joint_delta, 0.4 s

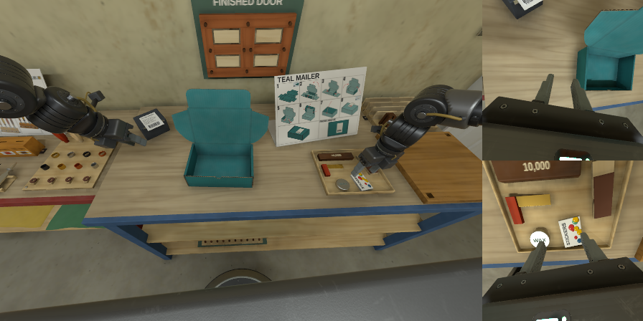R joints 106 64 -125 102 -67 2 -61, 458 -496 78, 2 0 -100, 11 -99 0, 67. L joints 112 54 -113 116 -54 -3 -42, 555 286 209, 39 -28 -88, -27 -95 18, 35. Torso joints 750. Base. Camera 125 -8 619, 62 -6 -78, -9 -100 0

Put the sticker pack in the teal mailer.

R490510493464503510449500 L500499500498500500500500
